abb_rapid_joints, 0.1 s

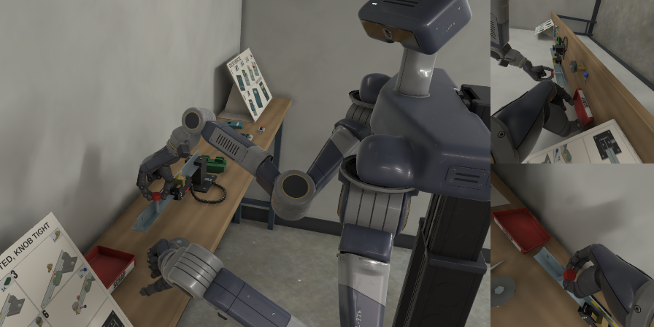R joints -53 68 65 81 -44 -78 -32, 600 -41 136, -1 0 -100, 97 25 -1, 19, tips 17 29 124, 24 63 125, 5 62 125, -10 40 58, -21 40 53. L joints 85 41 -73 110 79 -71 -96, 479 248 114, 71 0 -71, -2 100 -2, 20, tips 15 -22 124, 15 -71 125, 7 -44 74, -10 -40 66, -21 -39 59. Torso joints 596. Base. Camera 157 867 721, 20 -88 -44, -97 -24 5
T_ROB_R: MoveAbsJ [-52.6,68.5,65.2,80.5,-43.6,-77.8,-32.1], vmax, fine, tool0;
T_ROB_R: g_MoveTo 18.6;
T_ROB_R: Set_thumb [16.7,28.8,124.2];
T_ROB_R: Set_index [23.7,62.7,124.7];
T_ROB_R: Set_middle [5.3,62.2,124.6];
T_ROB_R: Set_ring [-9.6,40.5,58.1];
T_ROB_R: Set_little [-21.2,39.9,52.7];
T_ROB_L: MoveAbsJ [84.6,40.7,-72.7,109.8,78.7,-70.6,-96.1], vmax, fine, tool0;
T_ROB_L: g_MoveTo 19.9;
T_ROB_L: Set_thumb [15.0,-22.5,124.4];
T_ROB_L: Set_index [14.9,-71.0,125.5];
T_ROB_L: Set_middle [6.6,-43.8,74.3];
T_ROB_L: Set_ring [-9.8,-40.2,65.9];
T_ROB_L: Set_little [-21.1,-39.1,59.1];
Set_torso [595.9];
Set_base [0.0,0.0,0.0];

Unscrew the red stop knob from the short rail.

T_ROB_R: MoveAbsJ [-43.3,70.2,64.7,74.3,-30.1,-89.7,-59.5], vmax, fine, tool0;
T_ROB_R: g_MoveTo 3.6;
T_ROB_R: Set_thumb [16.4,48.9,117.7];
T_ROB_R: Set_index [22.3,53.8,121.8];
T_ROB_R: Set_middle [5.8,55.2,121.7];
T_ROB_R: Set_ring [-9.6,41.0,57.0];
T_ROB_R: Set_little [-21.0,40.3,51.7];
T_ROB_L: MoveAbsJ [84.6,40.7,-72.7,109.7,78.7,-70.6,-96.1], vmax, fine, tool0;
T_ROB_L: g_MoveTo 20.0;
T_ROB_L: Set_thumb [15.1,-22.4,124.4];
T_ROB_L: Set_index [14.8,-71.2,125.5];
T_ROB_L: Set_little [-21.7,-39.2,58.7];
